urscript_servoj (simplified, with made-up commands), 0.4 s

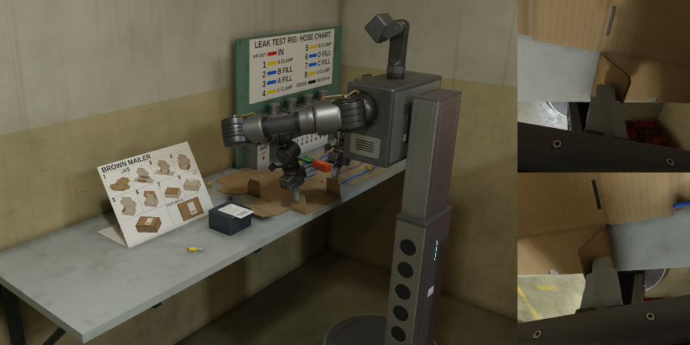R joints 82 27 -114 127 -54 -23 1, 354 -114 865, 0 28 -96, 1 -96 -28, 0. L joints 77 35 -106 128 -60 -23 -5, 355 145 865, 0 -28 -96, 0 -96 28, 0. Torso joints 789. Base. Camera -912 1780 1721, 63 -70 -34, -74 -67 1
right: servoj([1.4341, 0.4736, -1.9961, 2.2175, -0.9404, -0.4097, 0.0110])
right: rq_move(255)
left: servoj([1.3413, 0.6097, -1.8573, 2.2373, -1.0450, -0.3956, -0.0802])
left: rq_move(255)
set_torso([0.789])
set_base([0.000, 0.000, 0.0000])

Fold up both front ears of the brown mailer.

right: servoj([1.3832, 0.2465, -2.0322, 2.0577, -0.9741, -0.4308, 0.1132])
left: servoj([1.2802, 0.3875, -1.8884, 2.0959, -1.0919, -0.4615, 0.0221])
set_base([0.000, 0.000, 0.0003])
